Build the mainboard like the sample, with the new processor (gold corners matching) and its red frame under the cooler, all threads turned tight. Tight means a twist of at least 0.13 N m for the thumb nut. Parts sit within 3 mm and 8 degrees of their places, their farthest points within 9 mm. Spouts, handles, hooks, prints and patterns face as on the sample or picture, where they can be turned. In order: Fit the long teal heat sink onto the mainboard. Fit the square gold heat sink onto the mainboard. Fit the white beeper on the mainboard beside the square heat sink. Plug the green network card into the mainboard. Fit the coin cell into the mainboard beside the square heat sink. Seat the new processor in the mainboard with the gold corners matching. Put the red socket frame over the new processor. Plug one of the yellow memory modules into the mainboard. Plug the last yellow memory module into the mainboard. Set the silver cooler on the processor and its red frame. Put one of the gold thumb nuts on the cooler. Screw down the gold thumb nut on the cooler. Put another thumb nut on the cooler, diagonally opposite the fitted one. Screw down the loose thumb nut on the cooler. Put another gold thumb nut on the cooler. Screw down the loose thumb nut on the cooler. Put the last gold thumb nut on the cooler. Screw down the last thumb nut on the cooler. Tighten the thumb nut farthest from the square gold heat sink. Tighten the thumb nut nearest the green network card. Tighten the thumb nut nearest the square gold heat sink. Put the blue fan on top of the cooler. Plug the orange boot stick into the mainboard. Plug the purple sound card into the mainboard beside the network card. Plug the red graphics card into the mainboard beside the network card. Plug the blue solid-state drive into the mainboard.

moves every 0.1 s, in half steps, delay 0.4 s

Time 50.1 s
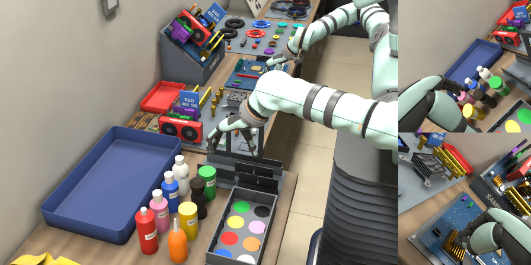C536 R562704611499600500406499534000t511541602i517537603m504539603e648647639 L513655440506600498594494466080t513510603i518411604m503410605e590610388

hold
R500508503t508531477i497480486m501490494
R500494503t505515491i499493495m500499498
R501490501t502494501i500509501m500509501
R503488500t501486503i501514502m500512502
Ri500512502
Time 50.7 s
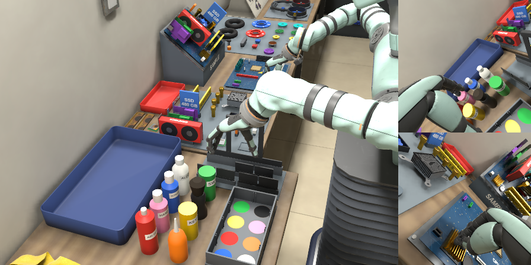C536 R562705611499600501406499534000t511541602i517536603m503539603e648648640 L513655440506600498594494466080t513510603i518411604m503410605e590610388

hold
hold
Ri500501500
hold
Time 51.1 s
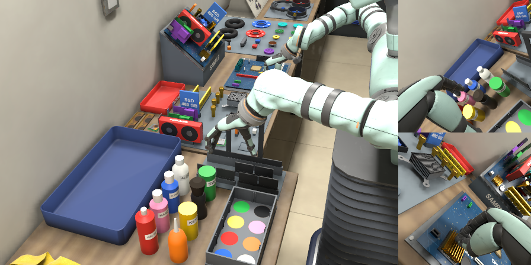C536 R561704612500600500406500534000t511540601i518544604m503546604e648646640 L512654441506600498594494466080t513510603i518411604m503410605e590610388

hold
R503496500t501498500i500502500
Rt500490501i499511502m500494495
Rt500478502i498524502m501485480
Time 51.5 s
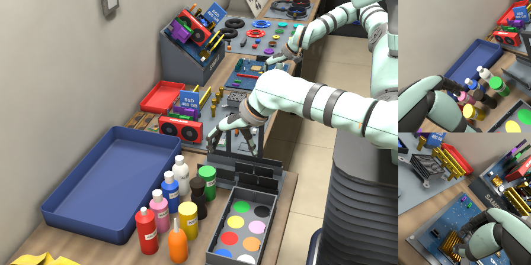C536 R562703612500600500406500534011t512528605i518551606m503552605e648646639 L512654440506600498594494466080t513510603i518411604m503410605e590610388

Rt500468500i496532499m502485467
Rt501470497i496527496m501491468
Rm501499477
hold
